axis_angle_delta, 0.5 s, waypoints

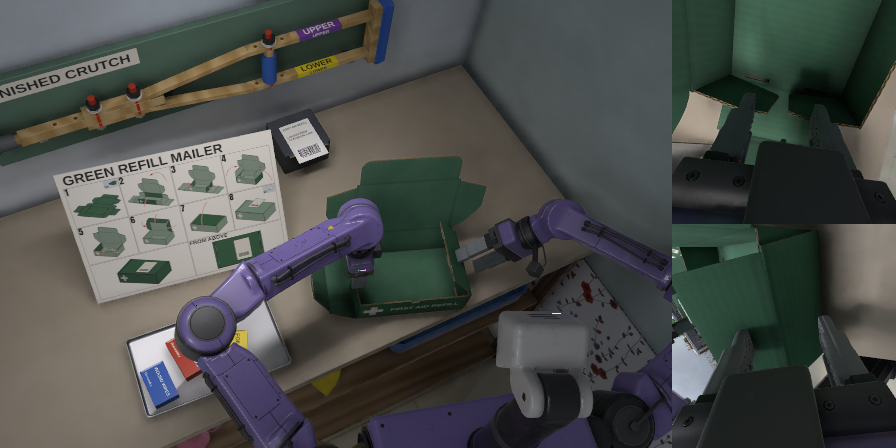R 473 -160 881, 3 73 -68, -3 -68 -73, 66. L 488 90 883, 6 -7 -100, -100 3 -6, 55. Base. Camera -110 333 2110, 50 -15 -85, -19 -98 7

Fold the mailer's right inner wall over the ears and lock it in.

right position: 0.3 2.8 -1.6; rotation: -1.00 -0.04 -0.06 24.2; gripper: 5.8
left position: 0.0 0.0 -0.9; rotation: -0.17 0.99 0.00 0.5; gripper: 5.6
base: 0.0 0.0 0.0
